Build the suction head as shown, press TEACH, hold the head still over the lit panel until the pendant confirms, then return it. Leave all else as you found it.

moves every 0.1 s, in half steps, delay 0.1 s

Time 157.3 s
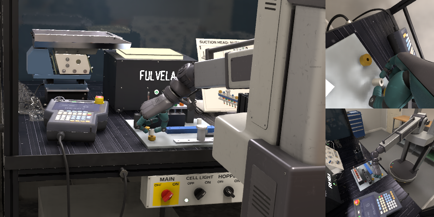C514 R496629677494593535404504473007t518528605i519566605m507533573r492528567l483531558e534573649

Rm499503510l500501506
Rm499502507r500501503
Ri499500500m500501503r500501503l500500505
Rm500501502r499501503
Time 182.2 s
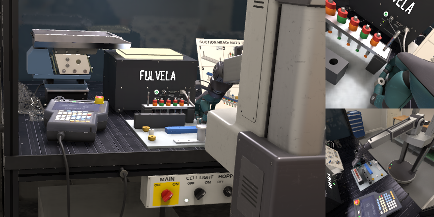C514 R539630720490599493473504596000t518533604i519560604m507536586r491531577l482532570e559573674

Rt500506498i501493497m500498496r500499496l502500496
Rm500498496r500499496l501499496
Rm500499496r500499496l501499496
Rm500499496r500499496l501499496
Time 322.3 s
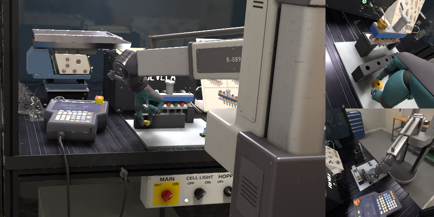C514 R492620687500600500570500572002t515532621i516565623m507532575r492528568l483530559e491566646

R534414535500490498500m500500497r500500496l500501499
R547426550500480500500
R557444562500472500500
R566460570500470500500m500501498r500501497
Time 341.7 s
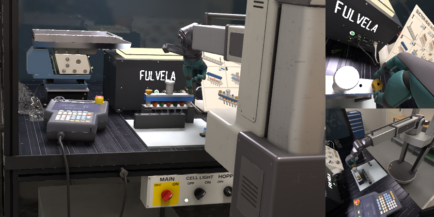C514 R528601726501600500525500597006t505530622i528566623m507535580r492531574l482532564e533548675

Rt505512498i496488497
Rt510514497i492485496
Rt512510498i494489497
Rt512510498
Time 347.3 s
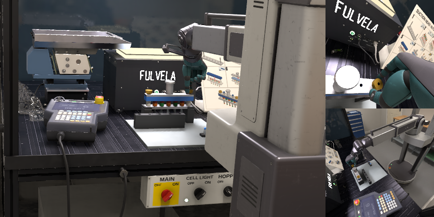C514 R528601726500600500525500597010t516528622i517569623m507535580r492531574l482532564e533549675

Rt486507500i513494500
Rt494509500i505492499
Rt504512499i497488498
Rt510514497i493485496
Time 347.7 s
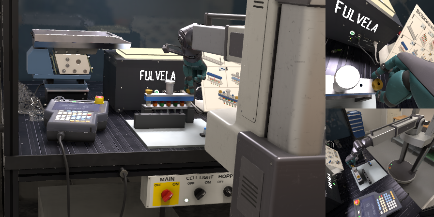C514 R528601726501600500525500597000t502535622i530562623m507535580r492531574l482532564e533549675

Rt512510498i494489497
hold
Rt512510497i494490497
Rt512510496i494489497
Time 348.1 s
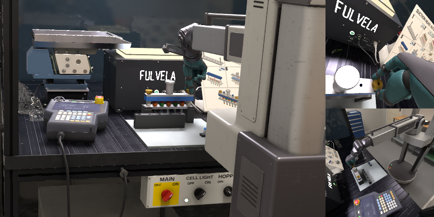C514 R528601726501600500525500597000t505536622i528560622m507536580r492531574l482532564e533549675

Rt513511495i494489496
Rt513512495i494488496
Rt513513494i494487496
Ri495486496
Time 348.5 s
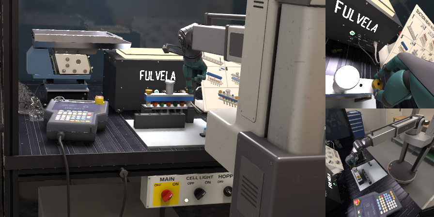C514 R528601726500600500525500597001t510533622i522564623m507535580r492531574l482532564e533549675

Rt510515494
Rt504500500i497500500
Rt503497500i498502500
Rt502495500i499504500
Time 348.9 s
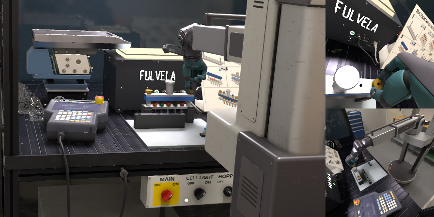C514 R528601726500600500525500597004t517532622i516567623m507535580r492531574l482532564e533549675

Rt499496500i501503500
Rt492498500i507501500
Rt486503500i513497500
Rt484506499i514494499
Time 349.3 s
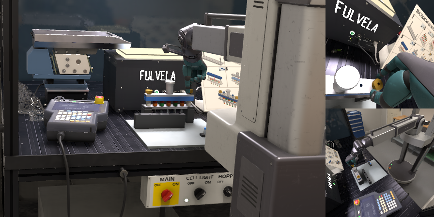C514 R528601726500600500525500597010t513528622i520569623m507535580r492531574l482532564e533549675

Rt490508499i508493499
Rt500510499i500490499
Rt508513498i494486497
Rt511514497i493485496
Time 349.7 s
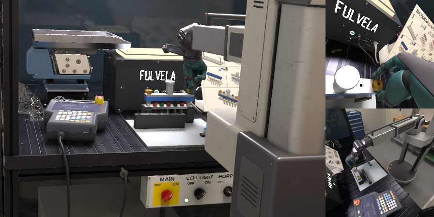C514 R528601726501600500525500597000t502536621i529560622m507535580r492531574l482532564e533549675

Rt512510498i494489497
hold
Rt512510497i494489497
Rt513511495i494489496
Rt514512495i494489496
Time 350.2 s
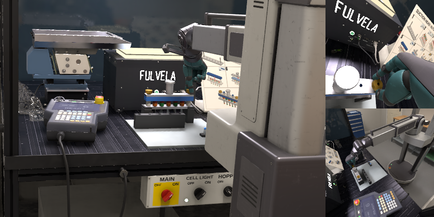C514 R528601726501600500525500597000t505535622i526560622m507535580r492531574l482532564e533548675

Rt514513494i494488496
Rt513514494i495486496
hold
hold
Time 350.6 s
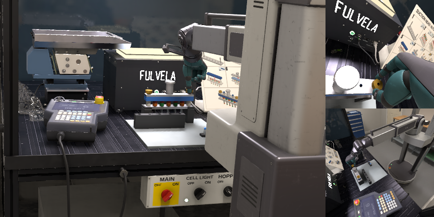C514 R528601726500600500525500597003t513532622i518565623m507535580r492531574l482532564e533549675

Rt503498500i499501500
Rt502495500i499504500
Rt500495500
Rt494497500i504502500
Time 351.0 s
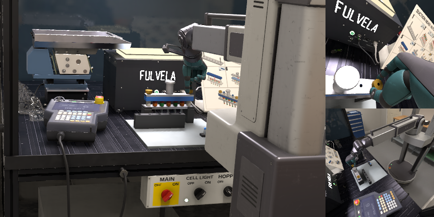C514 R528601726500600500525500597006t518530622i516568623m507535580r492531574l482532564e533549675

Rt488501500i511499500
Rt484505500i514495500
Rt488508500i511493500
Rt496509499i504491499
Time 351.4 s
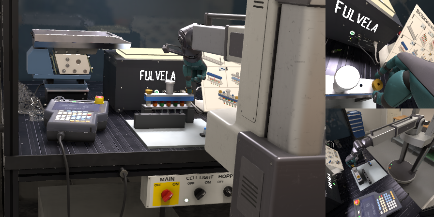C514 R528601726501600500525500597007t507529622i526568623m507535580r492531574l482532564e533549675

Rt505512498i496488498
Rt511514497i493485496
Rt512510498i494489497
Rt512510498i495490497
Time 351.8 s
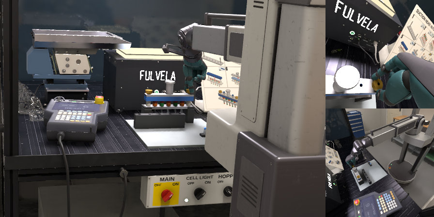C514 R528601726500600500525500597000t503536622i528559622m507535580r492531574l482532564e533549675

Rt512510497i494490497
Rt512511496
Rt512512495i494489496
Rt512513494i494488496
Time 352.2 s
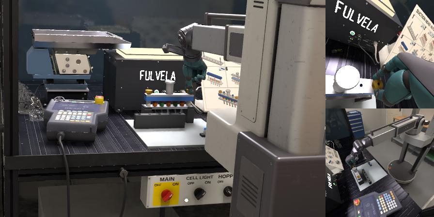C514 R528601726501600500525500597000t507534623i526561623m507535580r492531574l482532564e533548675

Rt511514494i494487496
Rt509515494i495486496
Rt507516494
Rt501499500i497501500
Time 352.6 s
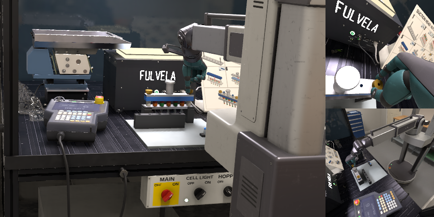C514 R528601726500600500525500597002t517533622i518565623m507535580r492531574l482532564e533549675

Rt500496499i499504500
Rt499494499i499505500
Rt495496500i502503500
Rt489499500i508500500
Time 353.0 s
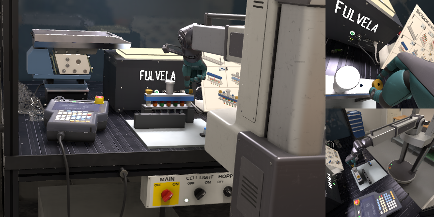C514 R528601726501600500525500597007t519530621i515568623m507535580r492531574l482532564e533549675

Rt485504500i514496500
Rt486507500i514494500
Rt493508500i508492500
Rt502511499i499489498
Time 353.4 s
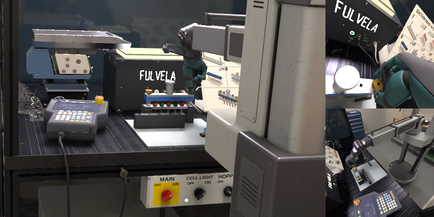C514 R528601726501600500525500597005t504531622i528566623m507535580r492531574l482532564e533549675

Rt509514498i493485497
Rt511515497i493486496
Rt512510498i494490497
Rt512510497
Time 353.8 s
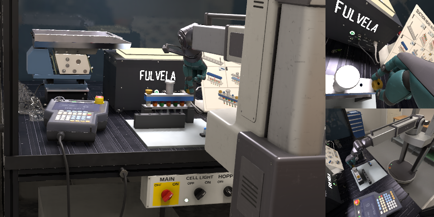C514 R528601726500600500525500597000t503536622i528558622m507536581r492531574l482532564e533548675

Rt513511496i494491497
Rt511512495i493490497
Rt511512494i493489496
Rt510513494i494488496
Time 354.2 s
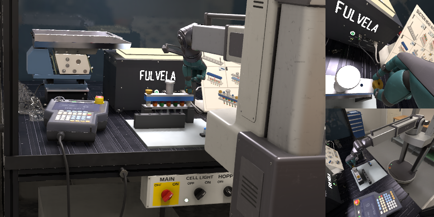C514 R528601726500600500525500597000t509534623i525561623m507535580r492531574l482532564e533548675

Rt509514493i496486496
Ri497486496
Rt504515494
Rt499496500i498503500
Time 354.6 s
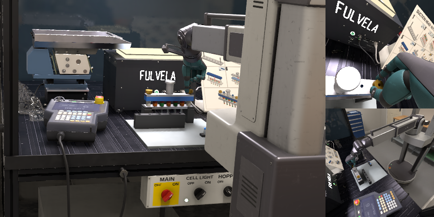C514 R528601727500600500525500597001t520534621i517564623m507535580r492531574l482532564e533549675

Rt497493500i499506500
Rt496494500i500506500
Rt491497500i506503500
Rt486502500i512499500
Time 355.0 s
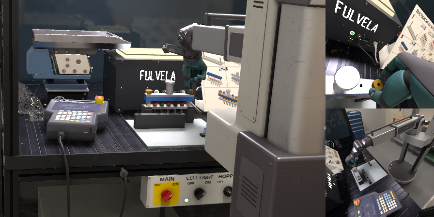C514 R528601726501600500525500597008t518528621i515568622m507535580r492531574l482532564e533549675

Rt484506500i514494500
Rt489508500i510493500
Rt498510499i502491499
Rt507513498i495487497
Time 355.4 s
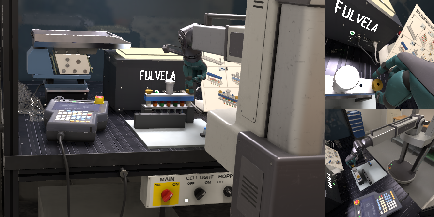C514 R528601726501600500525500597002t502532621i530565623m507535580r492531574l482532564e533549675

Rt511514497i493485496
Rt512510498i494490497
hold
Rt513510497
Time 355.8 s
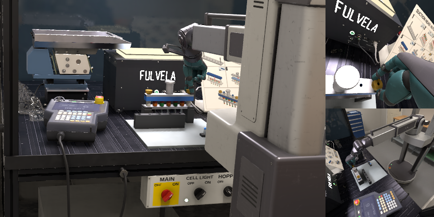C514 R528601726501600500525500597000t503537622i528559622m507535580r492531574l482532564e533549675

Rt513511496i495489497
Rt513512495i494489496
Rt513512495i493488496
Rt512514494i494486496
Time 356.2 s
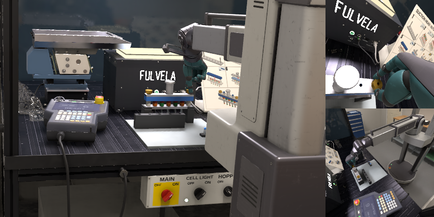C514 R528601726501600500525500597000t508534622i524563623m507535580r492531574l482532564e533548675

Rt511515494i496485496
hold
Rt503498500i498500500
Rt501495499i499503500
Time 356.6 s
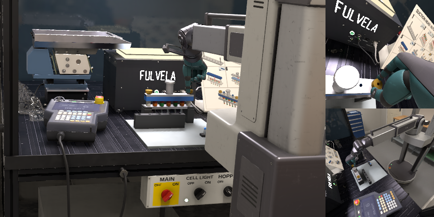C514 R528601726501600500525500597003t517533622i516566623m507535580r492531574l482532564e533549675

Rt501495499i500504500
Rt496496500i504503500
Rt489500500i510500500
Rt485504500i514496500
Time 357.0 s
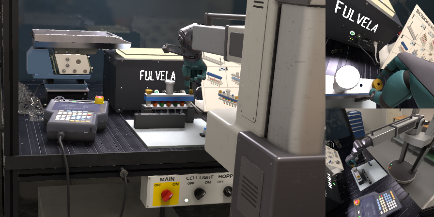C514 R528601726500600500525500597009t517528621i516569623m507535580r492531574l482532564e533549675

Rt486507500i512493500
Rt494509500i505492499
Rt504512499i498488498
Rt510515497i493485496
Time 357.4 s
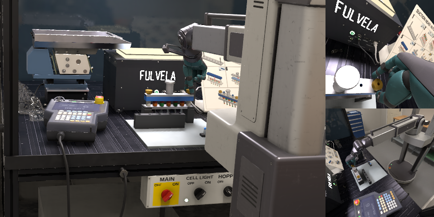C514 R528601726500600500525500597001t501534622i531563623m507535580r492531574l482532564e533549675

Rt513510498i494489497
Ri494490497
Rt512510497i494490497
Rt512511496i494489497
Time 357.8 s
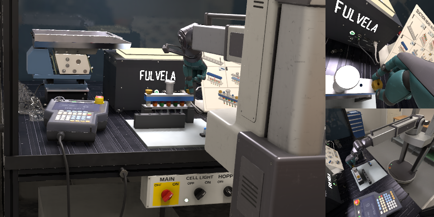C514 R528601726501600500525500597000t504536622i528560622m507536580r492531574l482532564e533548675

Rt513511495i494489496
Ri494487496
Rt513513494i494486496
Ri495485496
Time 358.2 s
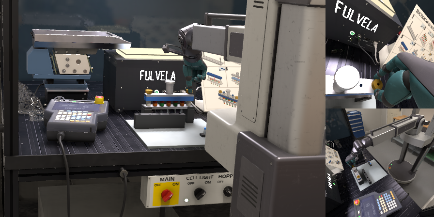C514 R528601726500600500525500597001t509533622i523564623m507535580r492531574l482532564e533549675

Rt510516494
Rt504500500i498500500
Rt501498499i499503500
Rt500496499i499505500
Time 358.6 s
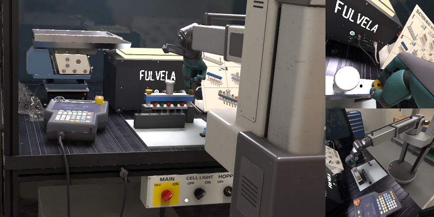C514 R528601727500600500525500597003t518532622i515565623m507535580r492531574l482532564e533549675

Rt498496500i501503500
R502502500t492498500i507501500
Rt486503500i513497500
Rt484507500i514494500
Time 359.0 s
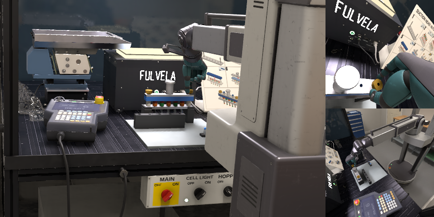C514 R528601726501600500525500597010t515527622i517569623m507535580r492531574l482532564e533549675

Rt491508500i509493500
Rt500510499i500490498
Rt508513498i494486497
Rt511515497i493485496
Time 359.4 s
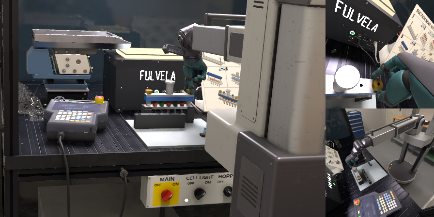C514 R528601726501600500525500597000t502535622i530561622m507535580r492531574l482532564e533549675

Rt512510498i494490497
Rt512510497
Rt513511496
Rt512512495i494491497
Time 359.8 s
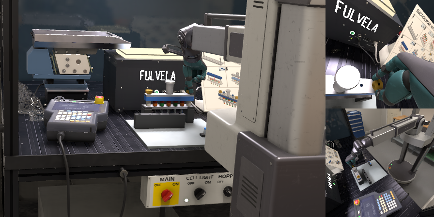C514 R528601726501600500525500597000t505535623i526558622m507535580r492531574l482532564e533549675

Rt512513494i494490496
Rt512514494i494489496
Ri496487496
Rt508515494i497486496
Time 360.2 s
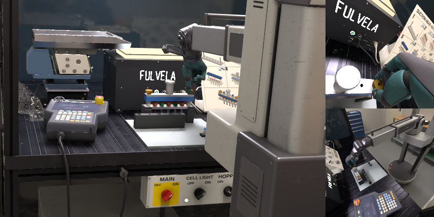C514 R528601726500600500525500597002t514533622i521563623m507535580r492531574l482532564e533549675

hold
Rt500498499i497502500
Rt498494500i498505500
Rt497494500i499505500
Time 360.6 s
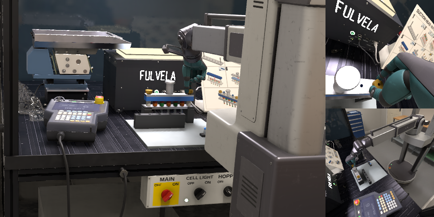C514 R528601726500600500525500597002t520533622i516565623m507535580r492531574l482532564e533549675

Rt493496500i505503500
Rt487501500i511499500
Rt484505500i514495500
Rt488508500i511493500
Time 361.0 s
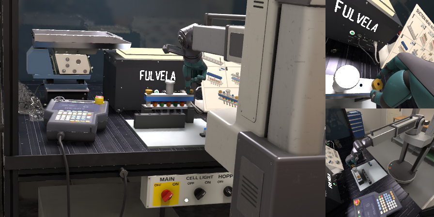C514 R528601726501600500525500597010t513528622i520569623m507535580r492531574l482532564e533549675

Rt497509499i504491499
Rt505512499i496488498
Rt510514497i492485496
Rt512510498i494489497
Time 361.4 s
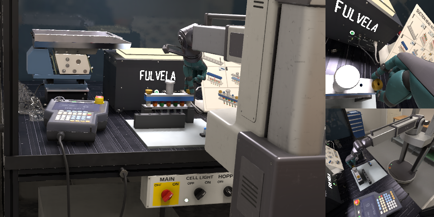C514 R528601726501600500525500597000t503536621i529559622m507535580r492531574l482532564e533549675

Ri495490497
Rt512510497i495490497
Rt512511496i494489497
Rt513512495i494489496
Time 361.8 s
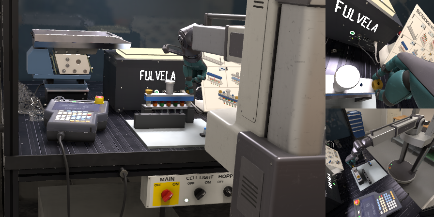C514 R528601726501600500525500597000t505535622i527560622m507535580r492531574l482532564e533549675

Ri494487496
Rt512514494i495487496
R500500500i496486496
Rt509516494
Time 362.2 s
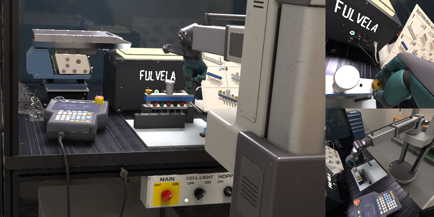C514 R528601726501600500525500597002t512532622i520564623m507535580r492531574l482532564e533549675

Rt504499500i497501500
Rt503496499i498504500
Rt502495499i499504500
Rt497496500i502503500
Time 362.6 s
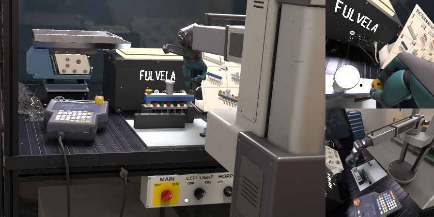C514 R528601726500600500525500597005t518531622i516567623m507535580r492531574l482532564e533549675

Rt490499500i508500500
Rt485504500i513496499
Rt485507500i513494499
Rt492508500i507493499
